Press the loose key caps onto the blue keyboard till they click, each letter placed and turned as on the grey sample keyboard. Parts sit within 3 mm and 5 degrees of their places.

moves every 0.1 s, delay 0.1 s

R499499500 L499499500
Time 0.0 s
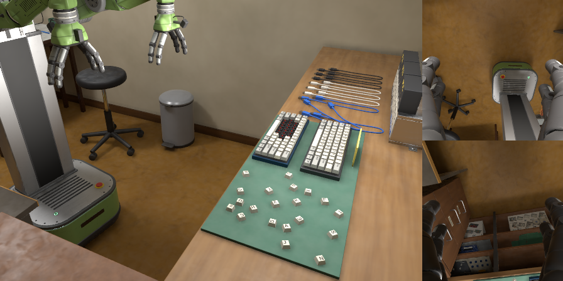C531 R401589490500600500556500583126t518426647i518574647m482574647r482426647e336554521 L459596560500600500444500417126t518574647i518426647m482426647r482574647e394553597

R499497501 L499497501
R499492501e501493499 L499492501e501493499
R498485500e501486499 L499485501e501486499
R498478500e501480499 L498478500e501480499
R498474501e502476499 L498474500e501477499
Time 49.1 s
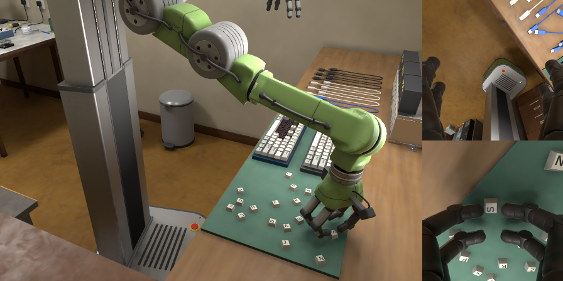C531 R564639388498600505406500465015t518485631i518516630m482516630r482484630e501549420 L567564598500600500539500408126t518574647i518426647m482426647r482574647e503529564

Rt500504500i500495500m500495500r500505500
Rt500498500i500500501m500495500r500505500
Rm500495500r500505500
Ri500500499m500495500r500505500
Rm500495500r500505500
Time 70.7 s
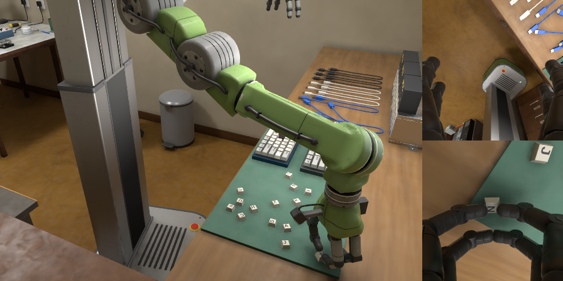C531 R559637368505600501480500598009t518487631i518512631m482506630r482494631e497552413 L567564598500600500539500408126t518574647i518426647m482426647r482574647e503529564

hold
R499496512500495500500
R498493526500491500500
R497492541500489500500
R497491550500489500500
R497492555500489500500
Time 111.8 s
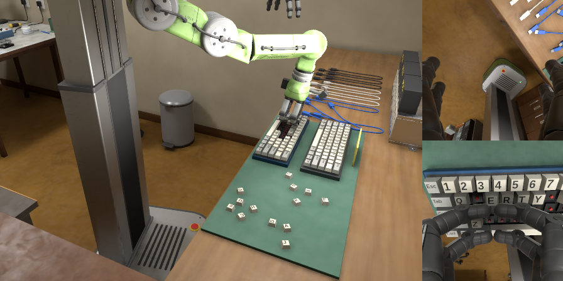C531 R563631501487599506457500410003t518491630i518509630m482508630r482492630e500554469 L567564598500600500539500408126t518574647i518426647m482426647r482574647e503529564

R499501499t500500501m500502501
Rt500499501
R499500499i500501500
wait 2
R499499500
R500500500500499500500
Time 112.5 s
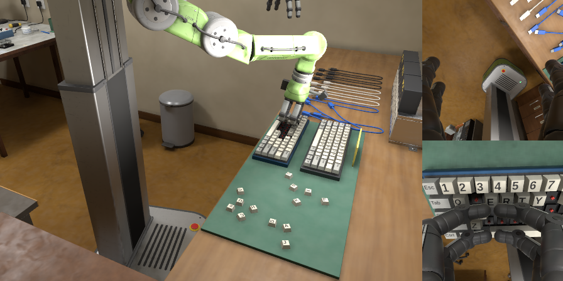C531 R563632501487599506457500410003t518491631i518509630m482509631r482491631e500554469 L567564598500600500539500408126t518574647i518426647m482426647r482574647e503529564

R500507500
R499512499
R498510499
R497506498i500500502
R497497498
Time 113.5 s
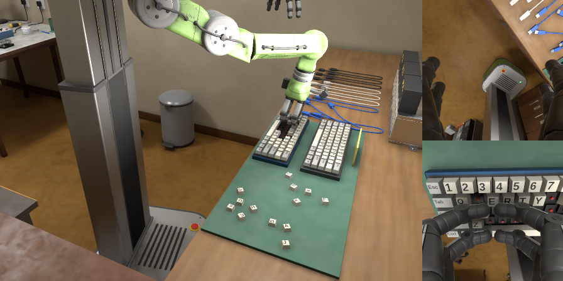C531 R563631501487599506458500409003t518490631i518509631m482509631r482491631e500553469 L567564598500600500539500408126t518574647i518426647m482426647r482574647e503529564

hold
hold
R497498489500505500500t500495500i500506500m500506500r500494500e494510493
R494496476499510499500t500492500i500509500m500509500r500491500e486515486 Le501502501
R490496461499513499500i500508500
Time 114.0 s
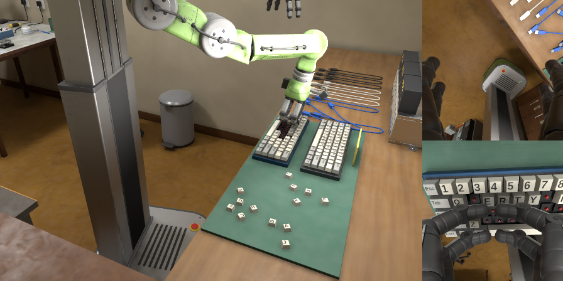C531 R562631498488599507454500411008t518488630i518512630m482511631r482489631e499554468 L567564598500600500539500408126t518574647i518426647m482426647r482574647e503529564

R488497452499513499500
R486500447500513500500
R487500446499513500500
R487501447499513500500
R488502448499513499500
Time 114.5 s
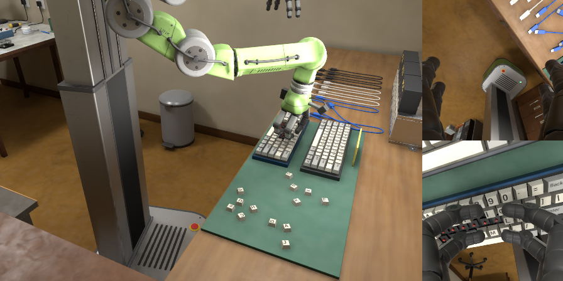C531 R557630473491599508434501425020t518482630i518518631m482518631r482482631e487562456 L567564598500600500539500408126t518574647i518426647m482426647r482574647e503529564

R488503447498513499500
R487502447498512500500
R487503447499512500500
R488503446499513500500
R488504446498513500500
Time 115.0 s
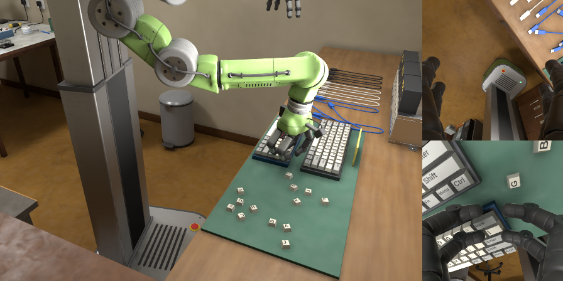C531 R551631446495599509419501441020t518482630i518518631m482518631r482482631e478565448 L567564598500600500539500408126t518574647i518426647m482426647r482574647e503529564

R488504447498513500500
R488505447498513500500
R488505447498513500500
R489505447498512499500
R489506447498512499500
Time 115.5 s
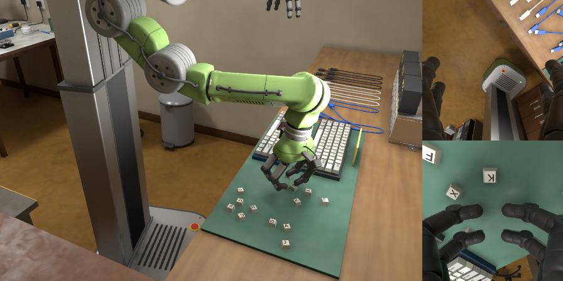C531 R546634418497600508407500462020t518482630i518518631m482518631r482482631e475566441 L567564598500600500539500408126t518574647i518426647m482426647r482574647e503529564

R489507448498513500500
R490507452498513500500
R492507463498513500500
R495506476498512500500
R497503489
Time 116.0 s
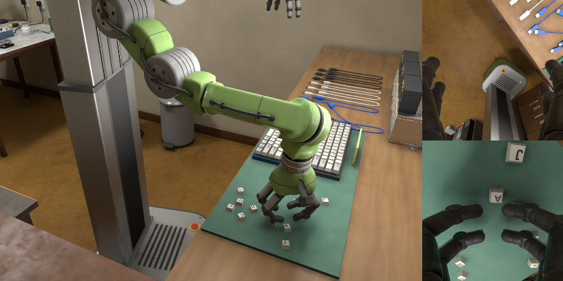C531 R541638395499600506401500485020t518482630i518518631m482518631r482482631e477565432 L567564597500600500539500408126t518574647i518426647m482426647r482574647e503529564

R499500496
hold
hold
R499500501500501500500
Rt500504500i500497500m500497500r500503500
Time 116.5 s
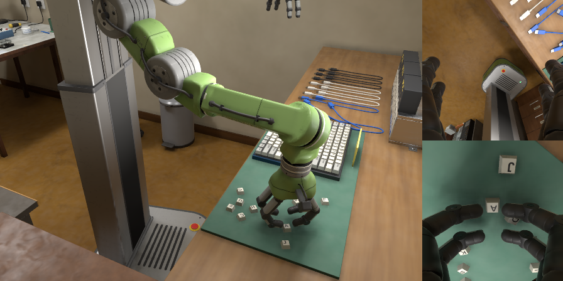C531 R541638393499600505401500488020t518482630i518518631m482518631r482482631e477566431 L567564598500600500539500408126t518574647i518426647m482426647r482574647e503529564

R499503500t500506500i500495500m500495500r500505500
R499505500m500495500r500505500
R499504500t500504500i500495500m500495500r500505500
Ri500495500m500494500r500505500
R499500500t500497500i500499500r500505500
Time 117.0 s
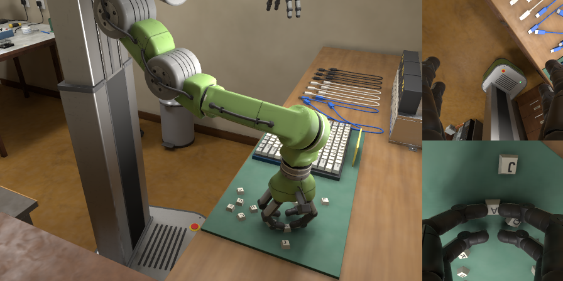C531 R541640393499600505401500489010t518488631i518514631m482513631r482488631e477566431 L567564598500600500539500408126t518574647i518426647m482426647r482574647e503529564

Rm500494500r500505500
Rm500494500r500505500
Rt500501500i500498499m500499499r500501499
Rt500505499i500495498m500497497r500503498
Rm500497497r500503497
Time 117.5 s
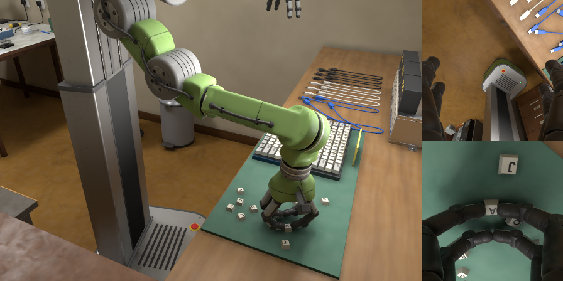C531 R541640393499600505401500489010t518486631i518512630m482507631r482493630e477566431 L567564598500600500539500408126t518574647i518426647m482426647r482574647e503529564

Ri500495498
hold
R499500500i500494497
Rr500503499
R499497500
R499494500
R499492500
R499492500
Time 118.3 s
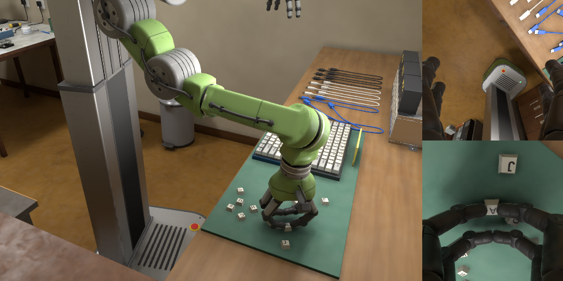C531 R541639393499600505401500489010t518487631i518512631m482506630r482494630e477566431 L567564598500600500539500408126t518574647i518426647m482426647r482574647e503529564

hold
R500497499
hold
hold
R502497509500508500500
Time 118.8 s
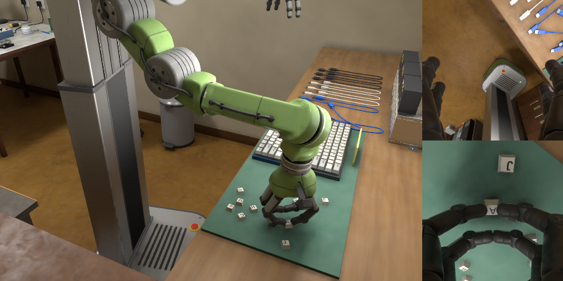C531 R541637393499600505401500489010t518487631i518512631m482506630r482494630e477565431 L567564598500600500539500408126t518574647i518426647m482426647r482574647e503529564

R505494519500515499500
R508492530500519499500
R510493538500520500500
R511494541500520500500
R511495541501519500500
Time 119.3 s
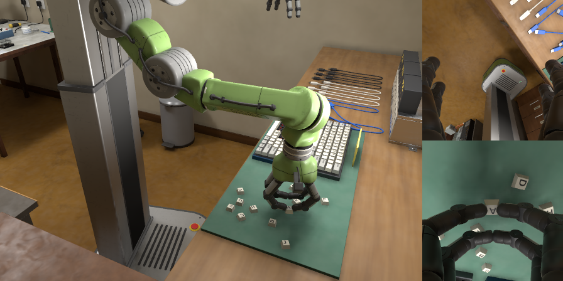C531 R545634404501600505401500514010t518487631i518512631m482506630r482494630e475567436 L567564598500600500539500408126t518574647i518426647m482426647r482574647e503529564

R511495540501519500500
R510496540501520500500
R510496540501520499500
R510496540501519499500
R511495539501519499500
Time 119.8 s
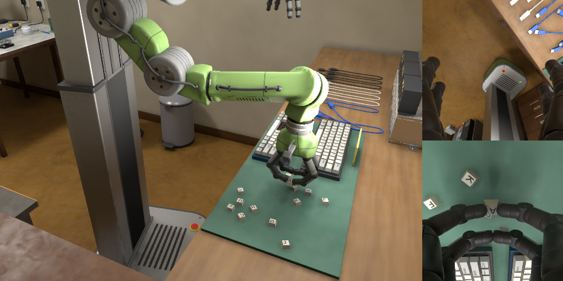C531 R551632426503600504412500547010t518487631i518512631m482506630r482494630e474568443 L567564598500600500539500408126t518574647i518426647m482426647r482574647e503529564

R511496539501520499500
R510497539501520500500
R510497539501519500500
R510496539501519500500
R509497538501519499500
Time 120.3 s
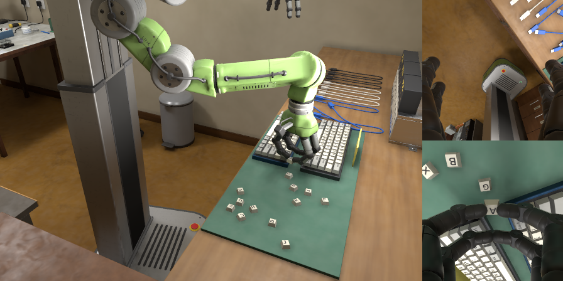C531 R557630447505600503434501575010t518487631i518512631m482506630r482494630e476569448 L567564598500600500539500408126t518574647i518426647m482426647r482574647e503529564

R509497538501520499500
R509497538501520499500
R509497538500519500500
R508498538500519500500
R509498538501520499500
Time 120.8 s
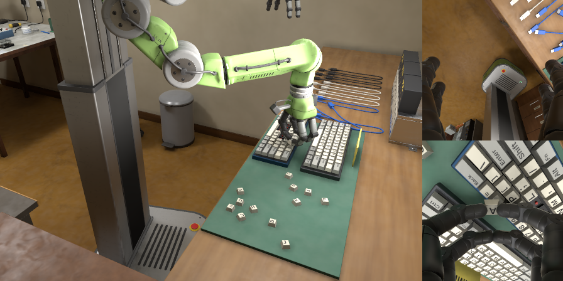C531 R562629467506600501463501593010t518487631i518512631m482506630r482494630e482568454 L567564598500600500539500408126t518574647i518426647m482426647r482574647e503529564

R508499537501520499500
R509498538501519499500
R508498538500519499500
R507499538500520500500
R507499537501520500500
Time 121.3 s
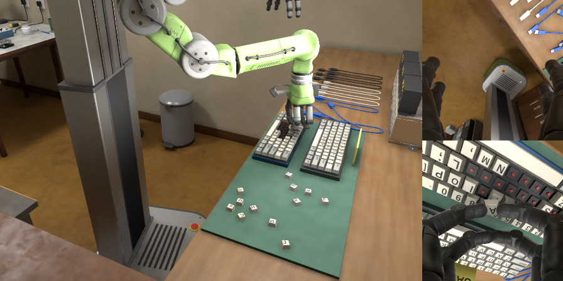C531 R567629487507600499498502600010t518487631i518512631m482506630r482494630e489565463 L567564598500600500539500408126t518574647i518426647m482426647r482574647e503529564

R507500536501519499500
R507501533501519499500
R504501525501520499500
R502502516501518499500
R500508507500511499500
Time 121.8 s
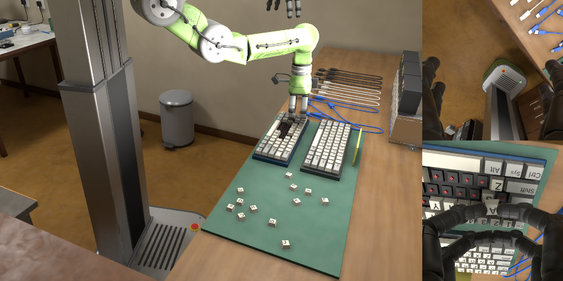C531 R571630505506600496533501594010t518487631i518512631m482506630r482494630e498558473 L567564598500600500539500408126t518574647i518426647m482426647r482574647e503529564

R499511501500505500500
R499508499
R499502499
hold
hold
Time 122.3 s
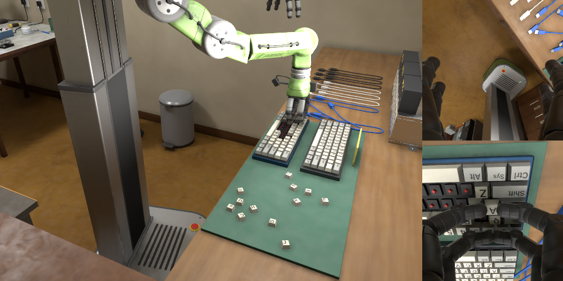C531 R571633507506600496543502590010t518487631i518512631m482506630r482494630e499557475 L567564598500600500539500408126t518574647i518426647m482426647r482574647e503529564

R498499498500499499500t500502499i500497499m500499499r500501499
Rt500501500i500499500m500499500r500501500
R498500498500500499500t500499500i500501500m500501500r500499500
R499499499t500498500i500502500m500502500r500498500
Rt500497500i500503500m500503500r500497500
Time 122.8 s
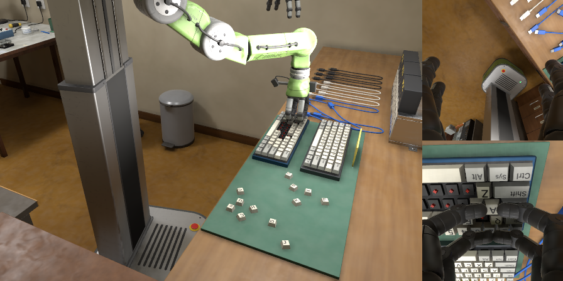C531 R571634506507600495543501591011t518486631i518513631m482507630r482493630e498558474 L567564598500600500539500408126t518574647i518426647m482426647r482574647e503529564

Rt500496500i500504500m500505500r500495500
Rt500499499i500502499m500507500r500494500
Rr500495500
Rt500506500i500496500m500498501r500502501
R499496499t500507500i500495500
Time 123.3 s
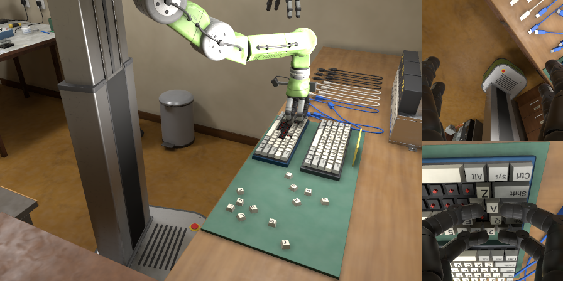C531 R571633506507600495543501590016t518484631i518516630m482514630r482486630e498558474 L567564598500600500539500408126t518574647i518426647m482426647r482574647e503529564

R499493499500500499500
R500493498500500496500t500501499i500499499m500499499r500501499
R501496497499499494500t500502498i500496498m500496497r500504497
R501499497t500501500i500498500m500499500r500501500
Rt500501500i500498500m500498500r500502500
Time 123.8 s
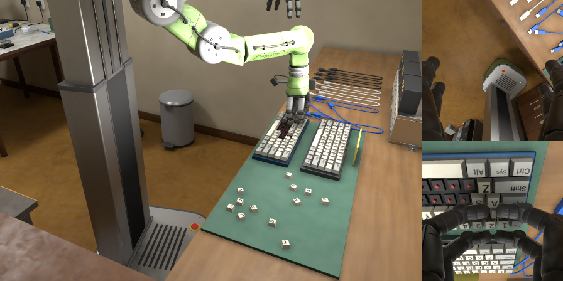C531 R572631506513599495542499591004t518490630i518511630m482509629r482491629e496560473 L567564598500600500539500408126t518574647i518426647m482426647r482574647e503529564

R499500500t500502499i500496498m500496498r500504498
R499501500t500500501i500500501m500501501r500499501
R499502499i500500501m500502501r500498501
Rt500499501
R498500499
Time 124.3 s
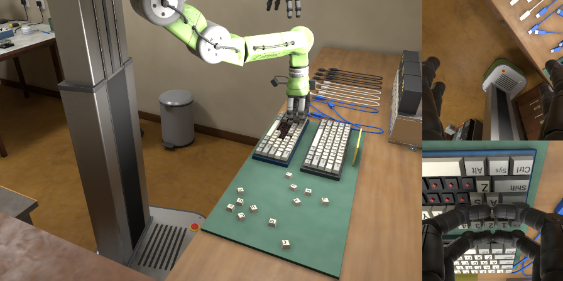C531 R572632506513599495542500591002t518491631i518509630m482509630r482491630e496560473 L567564598500600500539500408126t518574647i518426647m482426647r482574647e503529564

hold
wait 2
R499500500500501499500
R499501500499501499500
R499507500
R499512500
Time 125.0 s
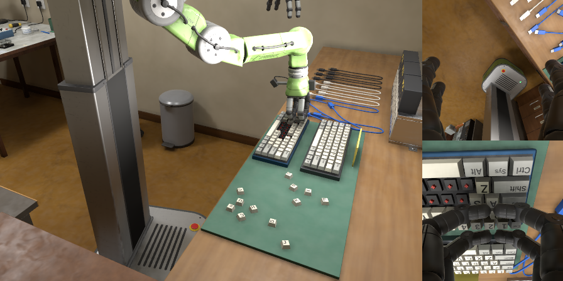C531 R572633506513599494543500590002t518491630i518509630m482509631r482491631e496560474 L567564598500600500539500408126t518574647i518426647m482426647r482574647e503529564

R499510499
R498506498t500499502i500502502
R497497498t500499503
R497489499t500498504i500503503
R499489499500500500500
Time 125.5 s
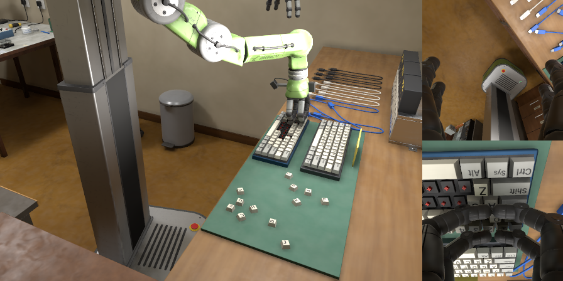C531 R572634506513599494543500590001t518492629i518508629m482509631r482491631e497559474 L567564598500600500539500408126t518574647i518426647m482426647r482574647e503529564

Rt500500501i500501500
Rt500501499i500499500
R498498499
R498498498500499500500t500498499i500502500m500502500r500498500
R497497490500492500500t500492500i500508500m500508500r500492500
